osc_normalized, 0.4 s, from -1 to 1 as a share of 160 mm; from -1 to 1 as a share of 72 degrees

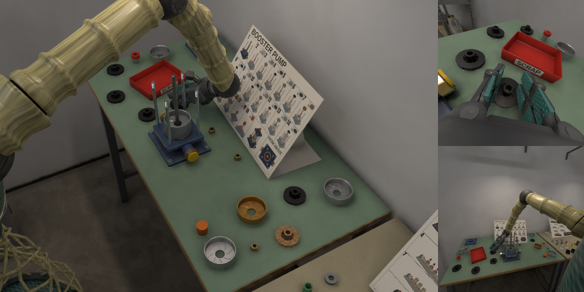R 810 -167 44, 0 83 -56, 100 -1 -1, 36. Base. Camera -225 -954 1112, 60 36 -71, 52 -86 0

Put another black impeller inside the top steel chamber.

[0.001, 0.000, -0.003, 0.000, 0.000, 0.000, 0.79, 0.000, 0.000, 0.000]
